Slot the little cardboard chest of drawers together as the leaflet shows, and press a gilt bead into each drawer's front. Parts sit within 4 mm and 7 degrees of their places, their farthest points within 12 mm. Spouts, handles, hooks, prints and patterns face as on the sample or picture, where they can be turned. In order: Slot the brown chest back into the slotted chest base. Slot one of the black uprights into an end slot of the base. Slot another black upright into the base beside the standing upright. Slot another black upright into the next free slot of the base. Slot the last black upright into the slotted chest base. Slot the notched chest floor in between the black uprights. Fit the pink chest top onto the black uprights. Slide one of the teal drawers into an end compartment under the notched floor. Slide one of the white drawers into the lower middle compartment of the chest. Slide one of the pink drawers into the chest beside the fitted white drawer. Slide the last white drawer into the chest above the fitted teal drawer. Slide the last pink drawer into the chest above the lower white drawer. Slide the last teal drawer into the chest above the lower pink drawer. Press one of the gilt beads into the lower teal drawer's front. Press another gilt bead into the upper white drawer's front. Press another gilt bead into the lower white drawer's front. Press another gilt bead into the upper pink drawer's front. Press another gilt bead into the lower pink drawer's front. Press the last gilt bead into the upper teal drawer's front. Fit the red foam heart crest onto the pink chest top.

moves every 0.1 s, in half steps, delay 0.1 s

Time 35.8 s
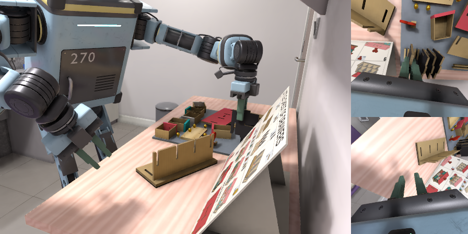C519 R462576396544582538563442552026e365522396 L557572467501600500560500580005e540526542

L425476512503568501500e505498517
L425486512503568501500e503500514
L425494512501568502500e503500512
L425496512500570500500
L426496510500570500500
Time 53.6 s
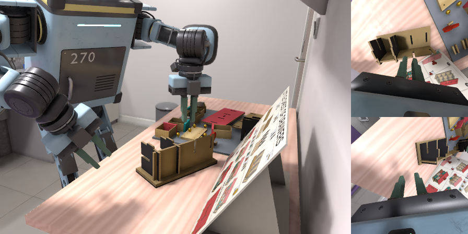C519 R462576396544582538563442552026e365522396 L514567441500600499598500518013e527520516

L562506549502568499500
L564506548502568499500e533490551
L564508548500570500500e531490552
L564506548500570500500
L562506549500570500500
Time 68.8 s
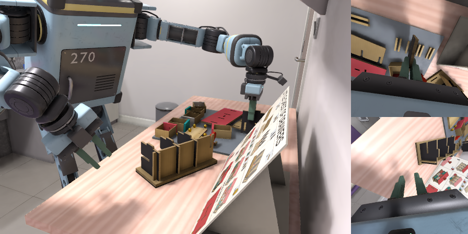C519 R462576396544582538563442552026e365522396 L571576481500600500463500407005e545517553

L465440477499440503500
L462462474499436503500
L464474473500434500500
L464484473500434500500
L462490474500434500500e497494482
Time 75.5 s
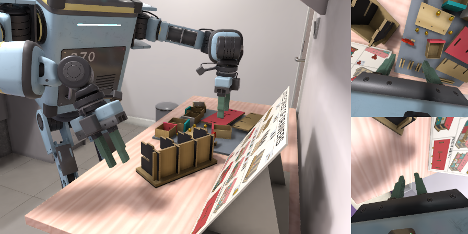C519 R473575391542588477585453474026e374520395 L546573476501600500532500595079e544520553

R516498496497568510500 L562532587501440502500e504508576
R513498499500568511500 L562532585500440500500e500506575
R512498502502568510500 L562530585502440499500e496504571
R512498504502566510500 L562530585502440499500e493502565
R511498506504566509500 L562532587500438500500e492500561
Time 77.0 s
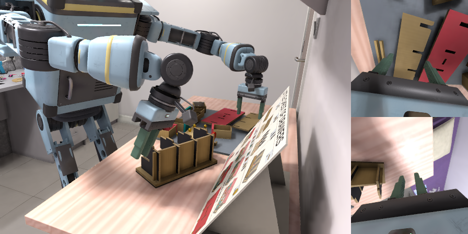C519 R483574398462592496450476417026e429514414 L583592528499600502418498557082e542523590

R513498527510566498500
R514500529512566497500
R513498527511566496500
R514498529509566494500
R512498532509566494500
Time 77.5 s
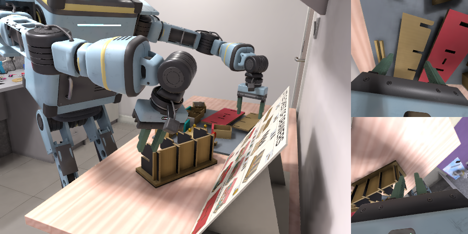C519 R487574406471592528410484460026e430517416 L583592528499600502418498558082e542523590

R514498531510566492500
R515498528510568492500
R515498526507568491500
R515498526505566491500
R517498526505566490500e435536478
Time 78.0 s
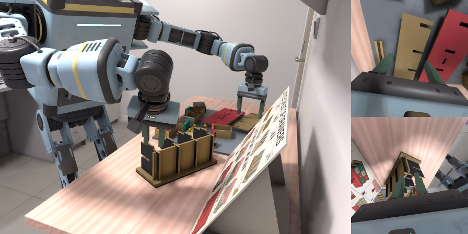C519 R490573414501590544402491519026e415523407 L583592528499600502418498558082e542523590

R518500523504568488500
R514502520502566488500
R514502518501562491500
R512510515502544493500
R508520510500524496500
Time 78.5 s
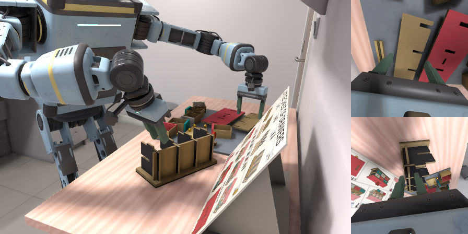C519 R494572420535587535430499572026e399530402 L583592528499600502418498558082e542523590

R504516505
R501506502500502500500
hold
hold
R506512504 L500518500498500501500
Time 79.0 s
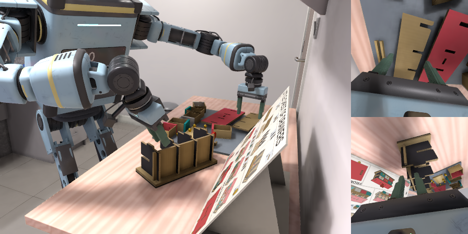C519 R495575421540586531439500579026e397533402 L583592528499600502418498558082e542523590

R512526508 L500534500
R516538513 L502538499
R518540512500502500500 L502532499
R514536514 L500520500
R510526509 L500506500
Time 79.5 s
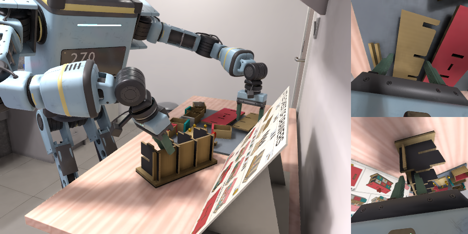C519 R499583424540586531439500579026e400536404 L583600528498600501418498558082e542526589

R506512504
hold
hold
R500500500500500500474 L500500500498500501460
L500500500498500501460
L500500500500500500460
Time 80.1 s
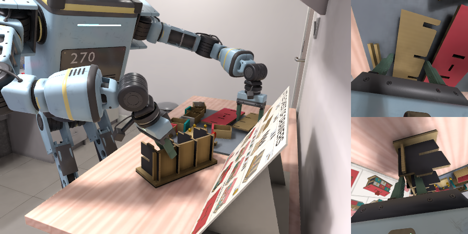C519 R500585425540586531439500579021e402537405 L583600527498600500418498558075e542526589

L500500500500500500490
L500500500500500500490
L500500500500500500490
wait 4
R500506500 L499480498500502500500
R500510500 L494458496500508500500
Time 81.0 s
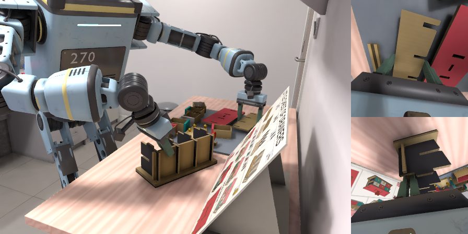C519 R500585425540586531439500579005e402537405 L583600527498600500418498558072e542526589

L474442484500528500500
L454442471500548500500e504472509
L442456461502562499500e504480500
L436472458502568499500
L433484455501570502500
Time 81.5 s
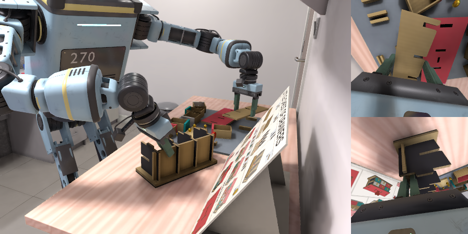C519 R500586425540586531439500579005e402537405 L574587522500600501441499581072e542521591

L434484457501570502500
L434484457500570500500
L434484457500570500500
L435484455501570502500
L436486457501570502500e506496467
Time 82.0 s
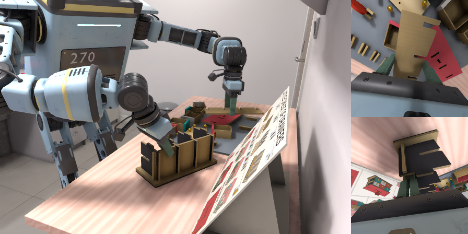C519 R500586425540586531439500579005e402537405 L556582511501600501503499600072e543521586

L434486457500570500500
L434484457500570500500
L434486457501570502500
L436484457501568502500
L434484457500568500500
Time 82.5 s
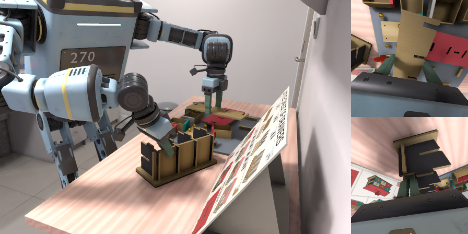C519 R500586425540586531439500579005e402537406 L538578499501600501564499577072e545522576

L433484455500570500500e504498449
L433484455500570500500e503492443
L434484457500570500500
L436484457501570502500
L436484457501570502500
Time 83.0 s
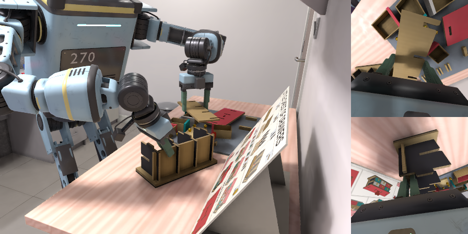C519 R500586425540586531439500579005e402538405 L520574488501600500598499522072e545521561

L434484457500570500500
L432484458500570500500
L434484457500570500500
L436486457500570500500e480486433
L436500457500568500500e476492434
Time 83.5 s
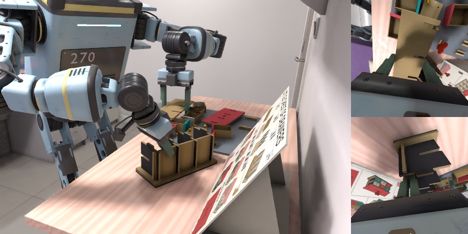C519 R500586425540586531439500579005e402538405 L502569477501600500590499457072e542520542

L439522460500564500500e472506440
L457562472501544502500e477530464
L483592483498522501500e482544488
L509600479
L524584469
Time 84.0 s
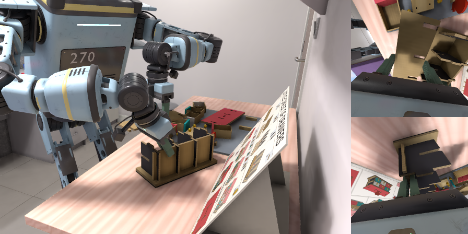C519 R500586425540586531439500579005e402537405 L489580468501600500561499421072e536525530

L529552465500500500500
L527520466
L517504478
hold
hold
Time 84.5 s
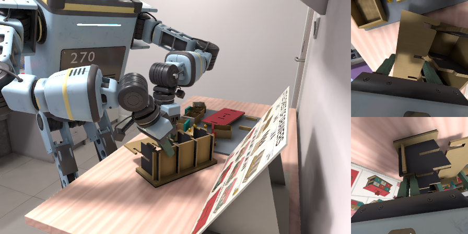C519 R500586425540586531439500579005e402537405 L495592460500600499560499420072e533530528

hold
L511500489
L521500477
L526500468
L526500468
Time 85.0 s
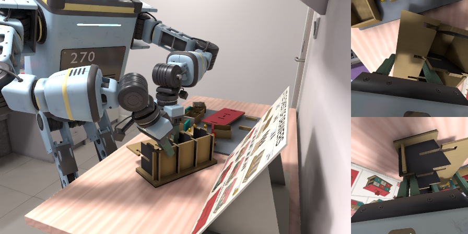C519 R500586425540586531439500579005e402537405 L498592457501600499560499420072e532529527

L523500472
L520500475
L517500478
L517500478
L516500481
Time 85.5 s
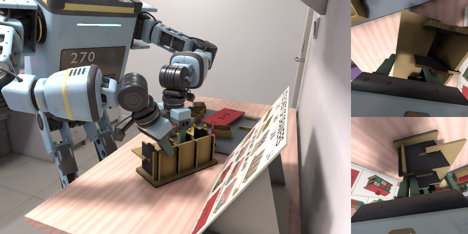C519 R500586425541586530440500580005e402537405 L502592451500600499559500420072e530529523

L514500482
L510500487
hold
hold
hold
hold
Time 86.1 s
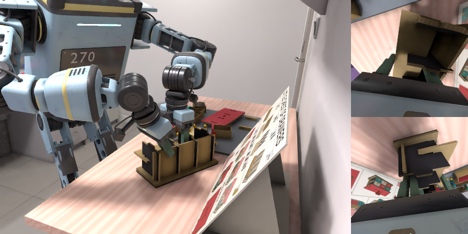C519 R500586425541586530440500580005e402537405 L504592449500600499559499420072e529529522

L502502499500498500510
L502502499500498500508
hold
L500500500
L500500500499500498500
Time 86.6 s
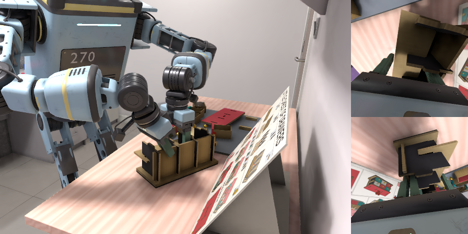C519 R500586425541586530440500580005e402537405 L505593449500600499560499420080e529529522

L500496500491500493500
L498490501482500486500e518490519
L498486501473500481500e521488526
L498486501472502479500
L495488504476502482500
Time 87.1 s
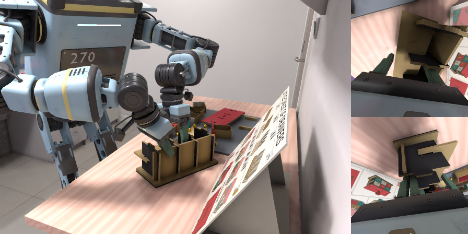C519 R500586425541586530440500580005e402537405 L504590449512598484559480422080e532527525

L493496509480500487466
L496502506488500492500
L500506500
L508504488
L515502479
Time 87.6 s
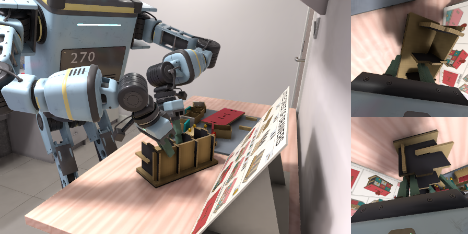C519 R500586425541586530440501580005e402537405 L503590450520594472556466424046e534528529

L518500476
L516500476
L517500478
L516500481
L513500484
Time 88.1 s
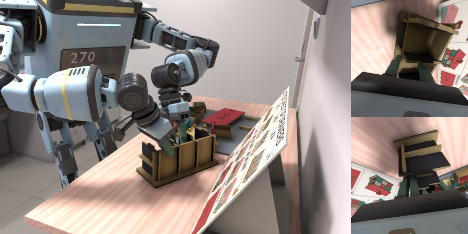C519 R500585424541586529441501581005e402537405 L507590445519594473556467424047e533527527

hold
L501500497
L494500507
L490500513
L488500518
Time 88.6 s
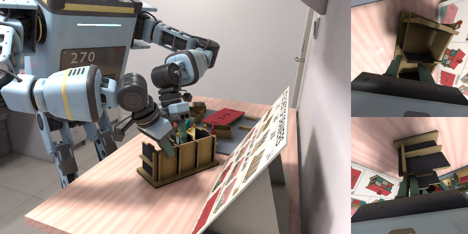C519 R500585424541586530440501580005e402537405 L506590445520594473556466424046e533528527

hold
L498502505
hold
hold
R499506503 L493482509
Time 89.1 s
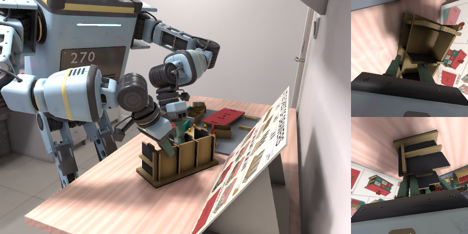C519 R500586424541586530440501580005e402537405 L505590448520594472556466424046e533528528

R500502500500500500521 L486462518
L480436525e516464507
R500498500 L478416530
R495484498 L485398521
R489468494 L492390507
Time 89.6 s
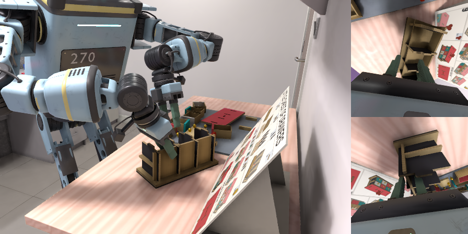C519 R500585424541586530440501580026e402538405 L501574453520594472556466424046e536522530

R487446490 L498388501
R488430485 L501392502e502438495
R482436466 L507402512e507442506
R474456439501500502531 L518422525503496501540e513456521
R467484423 L535476551506494504540
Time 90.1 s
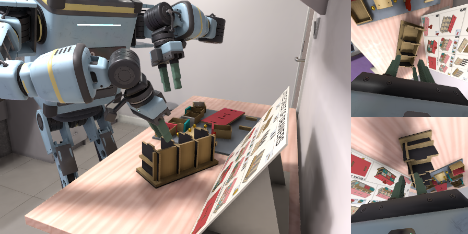C519 R496570418541586530440501580026e398531402 L502546456520594472556466424046e538506530

R469498416502498499500 L550524573507492506540
R469520422 L557550585507492508540
R473528431 L558550587507492508533
R482530455 L557550585509490507500
R492526480 L557550585509490505500e513516598
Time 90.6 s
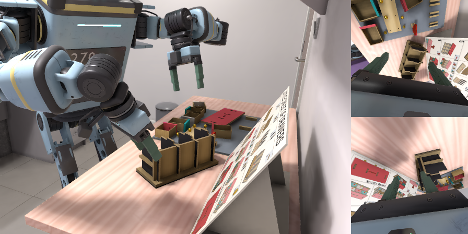C519 R488573398541586531439500580057e392530400 L515553476516597480563474427110e545509550

R498518494 L557548585509492505500e507512598
R500508500499500503500 L557548585507492508500e499512601
L555550586507490508500e493510597
L555550586507490508500
L555548584507492508500
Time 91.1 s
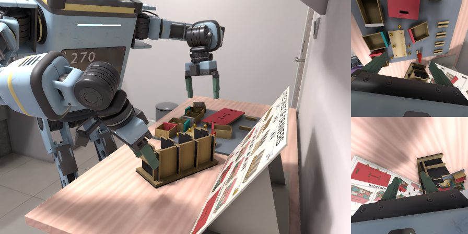C519 R488576397540587531439500579057e392531400 L531566499512599488571483431110e546513577

L556546583507492506500
L557548585507492506500
R500500500 L557550585507490508500
L555548584507490508500
L555548584507492508500
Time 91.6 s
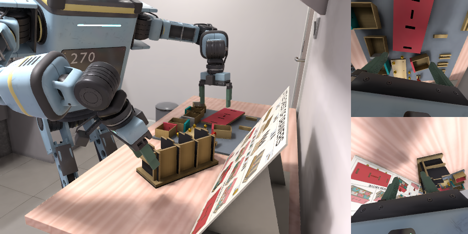C519 R488576397540587530439500579057e392531400 L546579521505600495577493437110e540514599

L554546582507492506500
L552544576505492507500
L540534557504494505500
L526522539503496503500
L512510519
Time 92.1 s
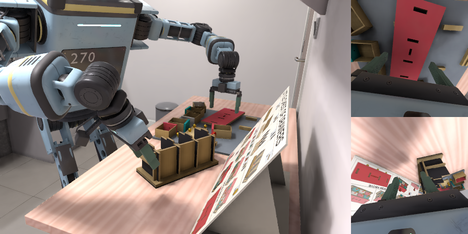C519 R488576397540587530439500579057e392531400 L558590540499600500581501442110e535513610

hold
L500500500
hold
L500502500
L500518500
L500536500
L499542498499500498500
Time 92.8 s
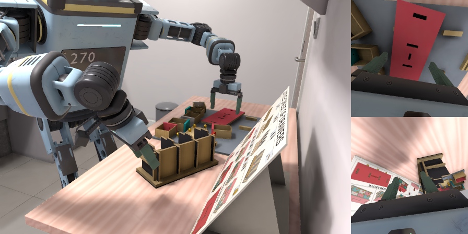C519 R488576397540587530439500579057e392531400 L559593542499600501581501442110e535514611

L501536497e503506492
L502520499e504496494
L500506500e502494499
Le499500503
L500500500500500500460
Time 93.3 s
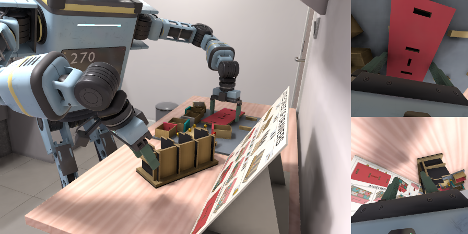C519 R488576397540587531439500579057e392531400 L559600542500600500581500442110e536515609

L500500500500500500460
L500500500500500500460
L500500500500500500490
L500500500500500500490
L500500500500500500490
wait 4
L500480500
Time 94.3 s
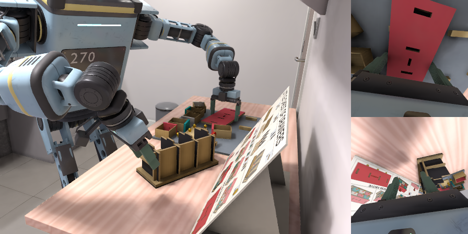C519 R488576397540587530439500579057e392531400 L559600542500600500581500442105e536515609

L497458497
L489432483
L478420466500502500500
L465428445500506500500
L454448426500508500500
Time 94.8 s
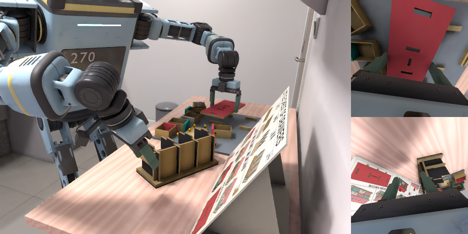C519 R488576397540587530439500579057e392531400 L557587538500600500581500442105e535512610

L447468414500508500500
L443482409500510500500e532510423
L443488409501510502500
L443488409500508500500
L442490407498508501500
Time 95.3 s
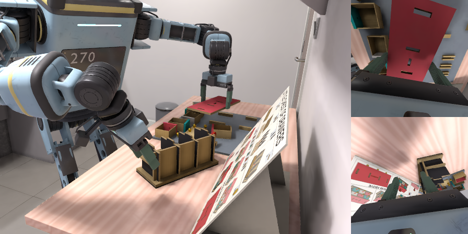C519 R488576397540587530439500579057e392531400 L543578516500600500576500435105e543515592

L443490409498510501500
L443490409500510500500
L440490408500510500500e504504395
L440490408500508500500e498500396
L443488409500508500500e489500397
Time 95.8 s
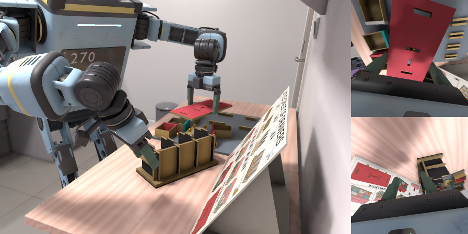C519 R488576397540587530439500579057e392531400 L527575491500600500570500429105e546518566

L443490409500510500500
L443490409498510501500
L443490409498508501500
L443490409500508500500
L444498412500510500500
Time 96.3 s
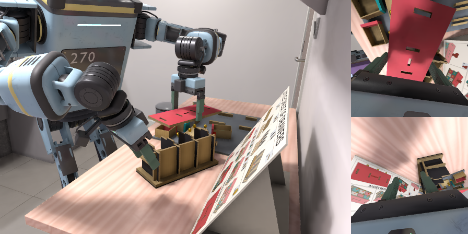C519 R488576397540587530439500579057e392531400 L511572466500600500564500423105e540519538

L447508420497510499500e455498419
L464518446
L482524471500502500500
L496518489
hold
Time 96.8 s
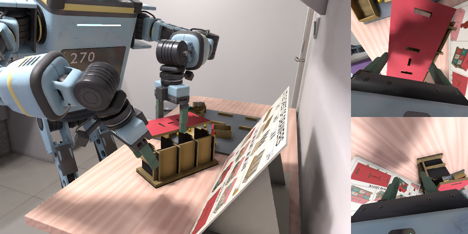C519 R488576396540587530439500579057e392531400 L500575449500600500559500419105e531520520

hold
hold
L508502488
L518502476
L525502466
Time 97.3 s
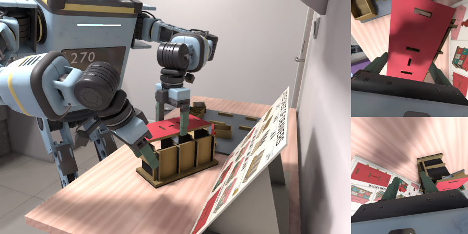C519 R488576397540587530439500579057e392531400 L501576447500600501559501419105e530520519

L530504460497500499500
L524508467
L515514479
L507518491
L503520497
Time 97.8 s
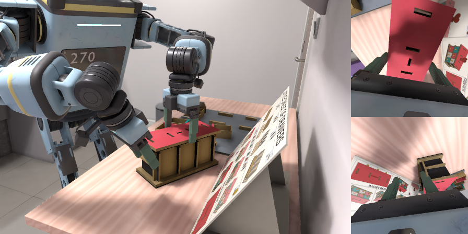C519 R488576396540587530439500579057e392531400 L507579439500600500559500419105e526520514

L500520500
L500520500
L501516502
hold
hold
hold
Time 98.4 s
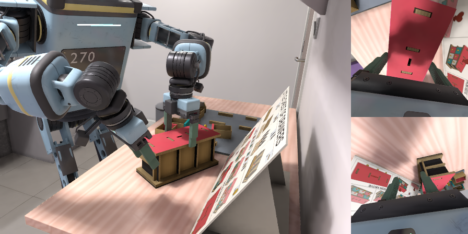C519 R487576397540587530439500579057e392531400 L507581439500600500559500419105e525522514

L501508502
L501504502500500500510
L501502502
L500500500
hold
L500496500
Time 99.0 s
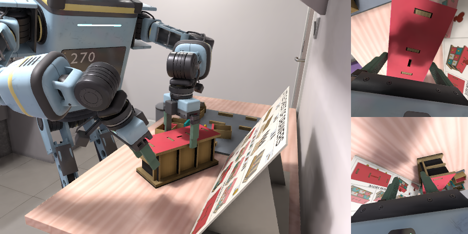C519 R488576397540587530439500579057e392531400 L507582439500600500559500419110e525522514

L501480502
L501462508
L504446531500494500500e527470526
L506444560500486500460e542470548
L512466585500480500460
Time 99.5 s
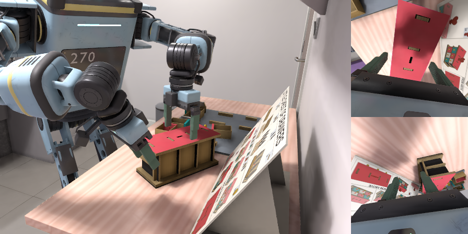C519 R488576396540587531439500579057e392531400 L507574442500600500560500420110e528518516

L514494600500478500460
L512512607500476500460
L512518607501476502460
L512522607503476501460
L512524607503476501464e527508597
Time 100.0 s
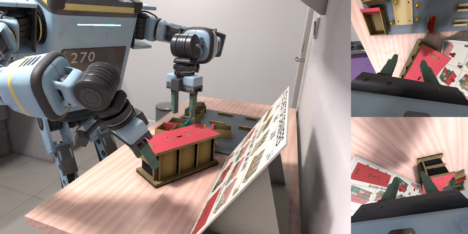C519 R488576397540587531439500579057e392531400 L510571468501600499575499434053e541519539

L511522605500476500500e521504602
L513522604500476500500e513504604
L513524604501478502500
L511530603503478501500
L511538593502478499500
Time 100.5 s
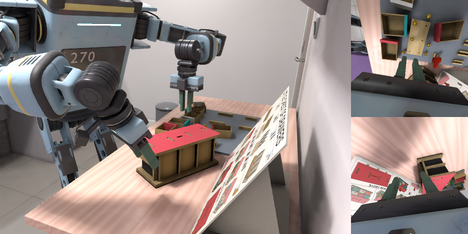C519 R488576397540587530439500579057e392530400 L514578496500600499588499452017e545521567

L510548580500482500500
L506548549501490502500
L502540523
L501524504500498500500
L500508500
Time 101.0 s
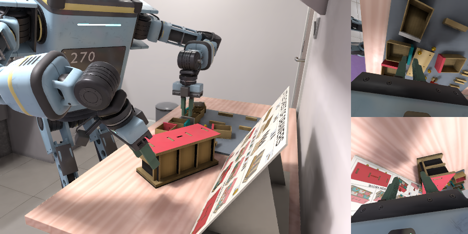C519 R488576397540587530439500579057e392530400 L516589513500600500593500464017e543523585

hold
hold
L503516497
L505532496
L503536497
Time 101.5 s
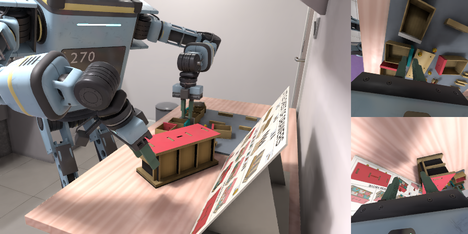C519 R488576397540587530439500579057e392530400 L516591513500600499594500465017e543524585

L500532500
L500520500
hold
hold
L500500500500500500496
